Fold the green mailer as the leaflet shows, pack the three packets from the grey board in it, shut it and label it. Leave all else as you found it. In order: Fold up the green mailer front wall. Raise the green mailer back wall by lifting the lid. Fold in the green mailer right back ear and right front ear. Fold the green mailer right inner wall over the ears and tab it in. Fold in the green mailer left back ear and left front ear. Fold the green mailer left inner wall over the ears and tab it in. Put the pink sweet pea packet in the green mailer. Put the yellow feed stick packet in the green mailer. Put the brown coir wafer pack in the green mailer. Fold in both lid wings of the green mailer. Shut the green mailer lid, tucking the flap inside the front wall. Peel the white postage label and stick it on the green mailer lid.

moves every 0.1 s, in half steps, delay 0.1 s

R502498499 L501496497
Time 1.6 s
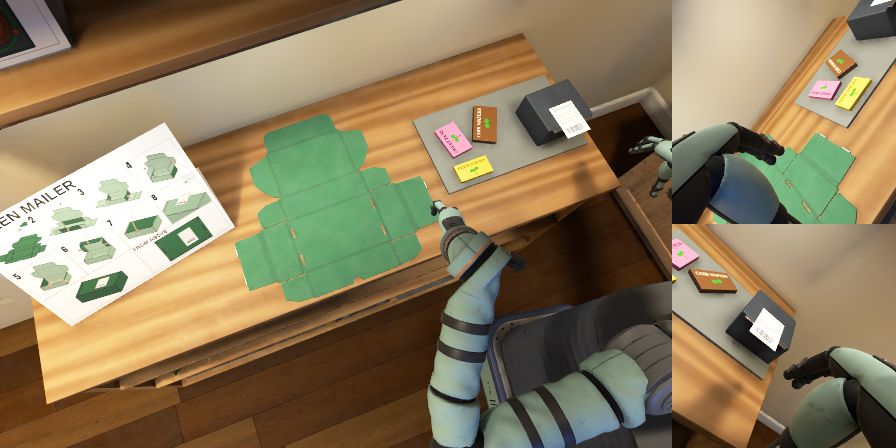C571 R651712348500600500484500599081t513490603i518589604m503590605e722646349 L545704313500600500516500401081t513510603i518411604m503411605e540687222

B500502500
B501508501
R501496497 L501498497 B501515503
B502522504
L495500497 B502530506
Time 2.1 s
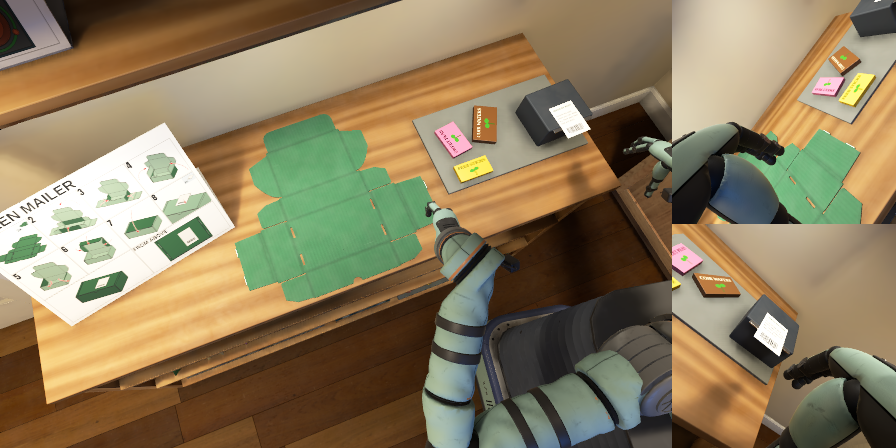C571 R645712348500600500483500599081t513490603i518589604m503590605e715646349 L539703311500600500517500401081t513510603i518411604m503411605e534687220

B503537507
B503542508
B504548509
B504553509
B504558510
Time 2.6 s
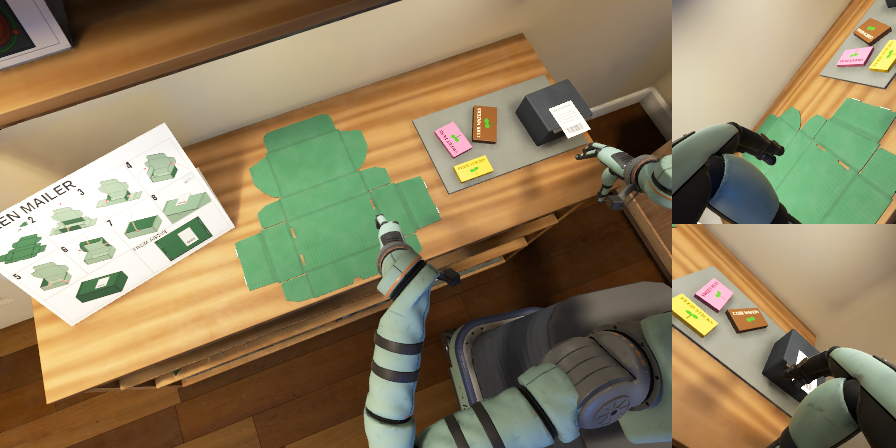C571 R617712344500600500480500598081t513490603i518589604m503590605e687646348 L512703305500600500520500402081t513510603i518411604m503411605e510687214

B505562511
B505565512
R499498498 B505567513
B505569513
B505569512
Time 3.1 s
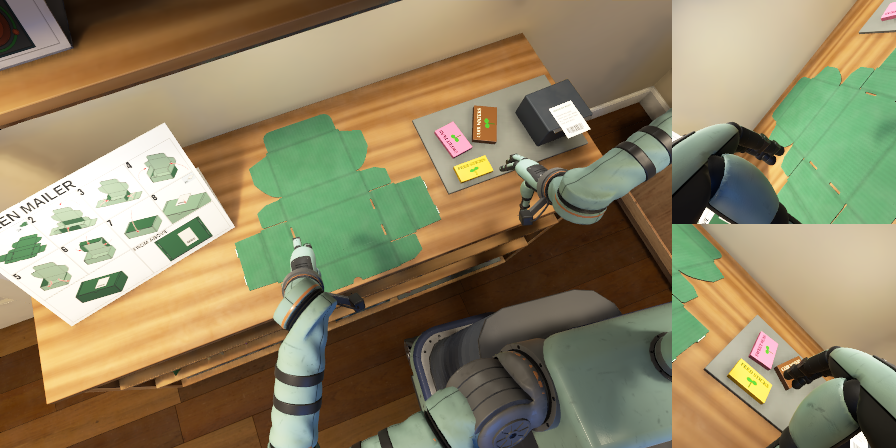C571 R575712338500600500475500597081t513490603i518589604m503590605e646646345 L473704294500600500524500403081t513510603i518411604m503411605e475687203

B505569512
B505568513
B505567512
B505564511
B504560511
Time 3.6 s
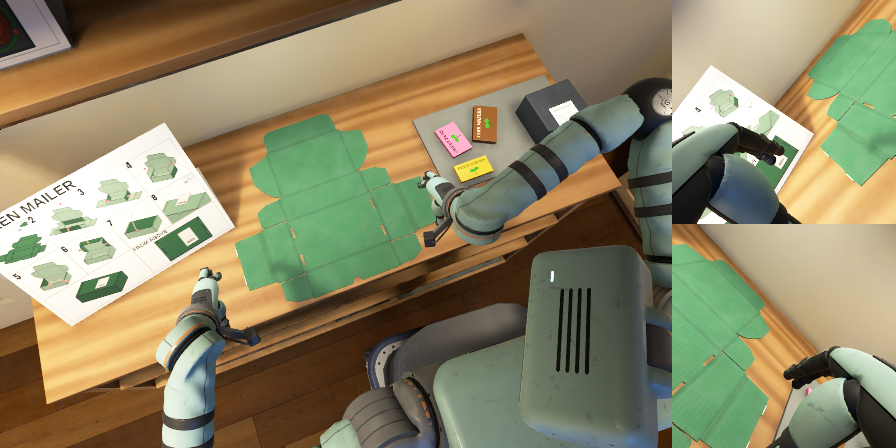C571 R533712330500600500471500596081t513490603i518589604m503590605e604646340 L433704280500600500529500404081t513510603i518411604m503411605e440687190

B504556511
B504552510
B504546508
B503540507
B502534506
